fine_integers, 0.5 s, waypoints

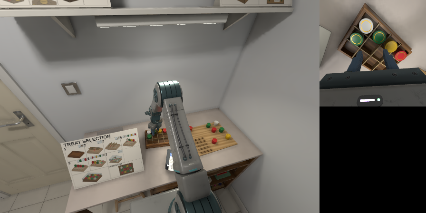R 606 12 89, 0 0 -100, 63 -78 0, 50. Base. Head -14 40. Camera 6 130 855, 74 -19 -64, -24 -97 0
60565,1243,8932,-29612,-10403,-81,4958,0,0,0,-2452,6976

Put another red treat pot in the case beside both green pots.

60884,-19399,9339,-29619,-10571,8,4958,-1,-1,-2,-2458,6977
